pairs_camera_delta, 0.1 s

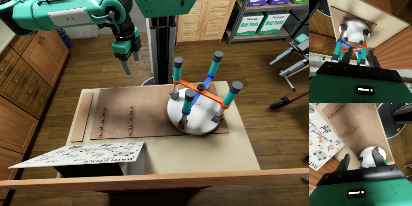R -84 -148 579, 8 55 83, 32 -80 50, 70. L 494 -139 597, -59 55 59, 21 81 -54, 50. Base. Camera 766, -5 -54 -84

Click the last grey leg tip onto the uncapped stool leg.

R: position x=-37 y=+10 z=-9 rotation rx=-0.4 ry=-0.1 rz=+0.1 | L: position x=+0 y=+0 z=-1 | base forward=+0 left=+0 turn_left=+0.0
